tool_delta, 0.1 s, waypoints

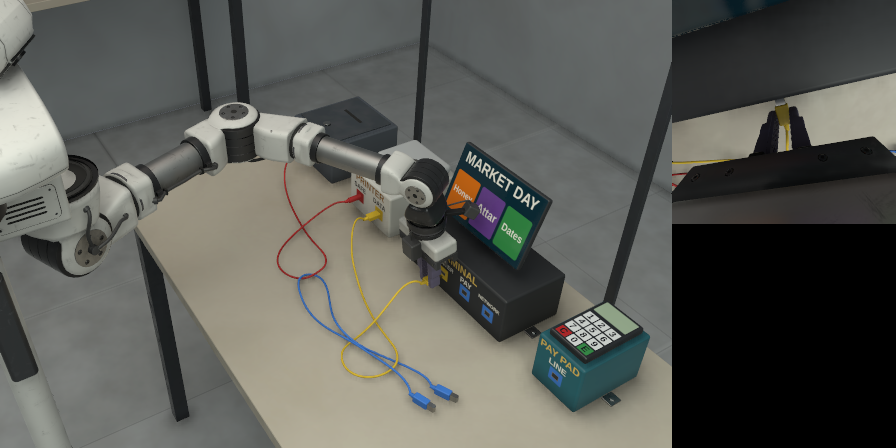R 170 953 1069, 12 99 7, 51 0 -86, 16. Base. Camera 1006, 0 61 79, 100 0 0

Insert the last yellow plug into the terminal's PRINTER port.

R511495505500501500484 B500500500
